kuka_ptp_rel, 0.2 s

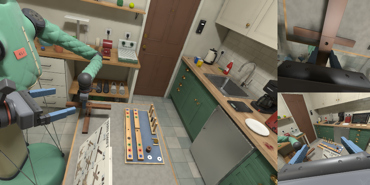R joints -28 52 57 143 -70 53 -22, 464 -419 531, 70 69 -18, 71 -71 5, 110. L joints 51 36 -81 135 -123 100 98, 443 33 117, 0 0 -100, 8 -100 0, 35. Torso joints 847. Camera 613 -803 872, 17 81 -57, 98 -6 21

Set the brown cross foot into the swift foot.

L: PTP_REL {A1 -0.35, A2 -0.32, A3 -0.38, A4 0.08, A5 -0.58, A6 0.04, A7 0.41}
L: GRIP(0.0)
